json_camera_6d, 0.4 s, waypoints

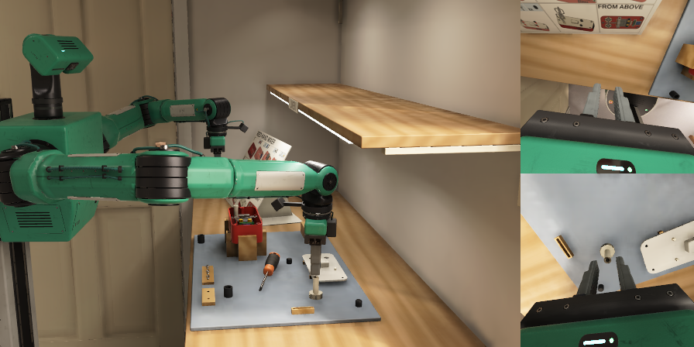R 128 214 1331, 0 98 22, 14 -22 96, 29. L -142 -9 1938, 0 98 21, 9 21 -97, 22. Base. Camera 577, -1 -98 -21
{"right": {"position": [0.128, 0.214, 1.331], "rotation": [-0.989, -0.028, 0.142, 0.145, -0.220, 0.965], "gripper": 0.029}, "left": {"position": [-0.142, -0.009, 1.938], "rotation": [0.996, -0.020, 0.092, 0.095, 0.210, -0.973], "gripper": 0.022}, "base": [0.000, 0.000, 0.000]}

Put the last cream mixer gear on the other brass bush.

{"right": {"position": [0.129, 0.249, 1.339], "rotation": [-0.989, -0.029, 0.142, 0.145, -0.219, 0.965], "gripper": 0.029}, "left": {"position": [-0.142, -0.009, 1.938], "rotation": [0.996, -0.021, 0.092, 0.095, 0.211, -0.973], "gripper": 0.022}, "base": [0.000, 0.000, 0.000]}
